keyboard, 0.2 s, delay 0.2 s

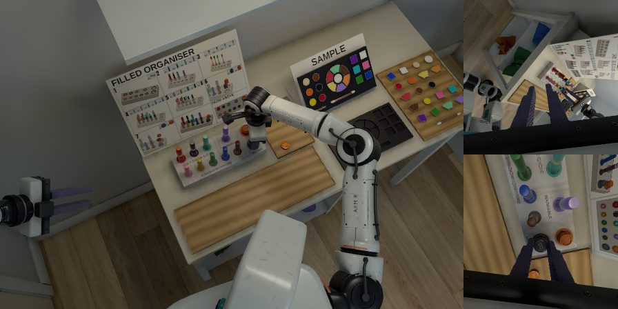R 62 1217 550, 0 100 1, -9 -1 100, 29. L -383 1022 306, 52 76 39, 8 -50 86, 23. Base. Camera 1284, -1 92 38, 100 1 0

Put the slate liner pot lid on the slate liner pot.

R> s1 e5 x29
